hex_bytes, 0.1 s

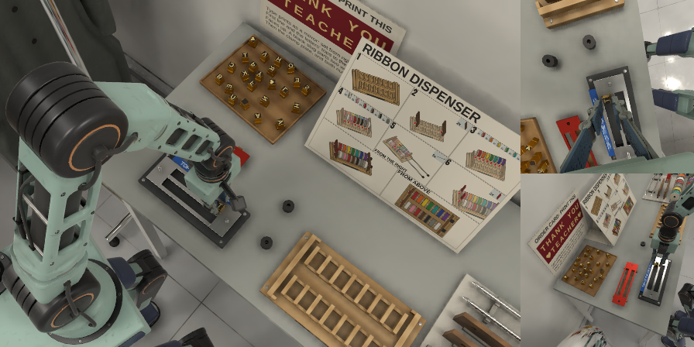R -60 1068 388, 1 100 1, -62 1 -79, 22. Camera 1129, 3 92 39, 100 -3 0

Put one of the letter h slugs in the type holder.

7BB73F7B580D7F57F1D79
